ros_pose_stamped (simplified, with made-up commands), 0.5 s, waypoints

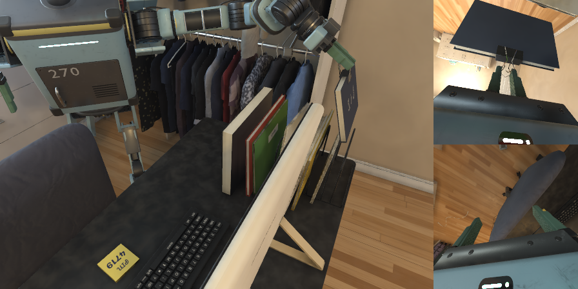R 448 -172 360, 0 0 -100, 0 100 0, 110. L 561 714 417, 58 60 -55, -72 70 0, 19. Camera 1171 187 716, -76 22 -61, 28 96 0
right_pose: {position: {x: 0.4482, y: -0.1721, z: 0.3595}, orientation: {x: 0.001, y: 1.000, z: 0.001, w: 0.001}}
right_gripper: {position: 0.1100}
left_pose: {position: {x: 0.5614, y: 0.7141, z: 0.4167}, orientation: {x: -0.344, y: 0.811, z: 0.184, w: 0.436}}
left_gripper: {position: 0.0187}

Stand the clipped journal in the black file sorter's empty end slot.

right_pose: {position: {x: 0.4485, y: -0.1727, z: 0.3592}, orientation: {x: 0.000, y: 1.000, z: 0.000, w: 0.000}}
left_pose: {position: {x: 0.5902, y: 0.7630, z: 0.3488}, orientation: {x: -0.346, y: 0.815, z: 0.180, w: 0.428}}
left_gripper: {position: 0.0098}
